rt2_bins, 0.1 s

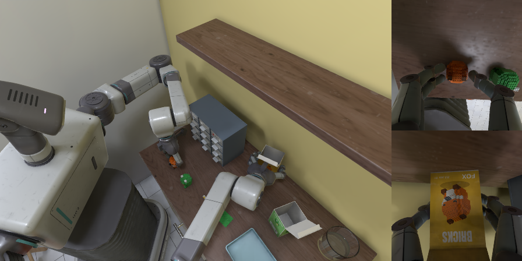R 759 225 53, 37 78 -50, -90 43 0, 76, tips 0 -47 146, 12 46 147, -12 46 147. L 388 205 41, 0 0 -100, 72 -70 0, 43, tips 0 31 146, 12 -29 147, -12 -29 147. Camera 621 -217 761, -18 62 -77, 98 17 -10

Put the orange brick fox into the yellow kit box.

0 128 128 128 128 128 128 113 128 128 128 128 127 128 128 127 128 128 128 128 128 128 128 185 128 127 128 128 129 128 128 129 128
